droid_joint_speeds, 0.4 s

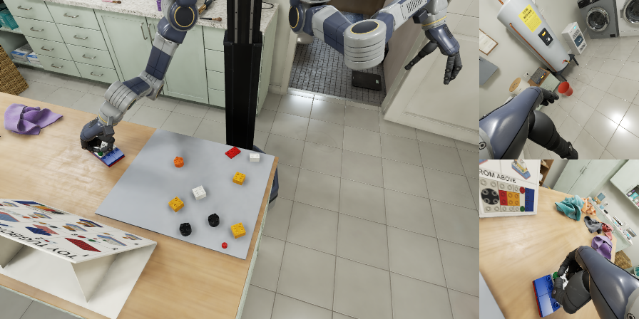R joints 63 33 -57 98 -10 -105 69, 436 -453 41, 1 -4 -100, 16 -99 4, 0, tips 18 38 106, 19 56 108, 6 44 74, -10 40 66, -22 39 59. L joints 21 99 73 106 -67 -95 -73, 242 590 260, 0 0 -100, -62 -78 0, 96, tips 15 12 123, 21 -106 124, 4 -106 125, -13 -107 122, -28 -104 102. Torso joints 588. Base. Camera 1008 10 702, -65 0 -76, -3 100 2

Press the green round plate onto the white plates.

[-0.01, 0.02, 0.02, 0.02, 0.01, -0.03, -0.01, 1.00, 0.000, 0.000, 0.000, 0.001, 0.001, 0.002, 0.000, 0.000, 0.000, 0.000, 0.000, 0.000, 0.000, 0.000, 0.000, 0.01, 0.00, 0.00, 0.00, 0.00, 0.00, -0.01, 0.00, 0.000, 0.000, 0.000, 0.000, 0.000, 0.000, 0.000, 0.000, 0.000, 0.000, 0.000, 0.000, 0.000, 0.000, 0.000, 0.000, 0.000, 0.000, 0.000]
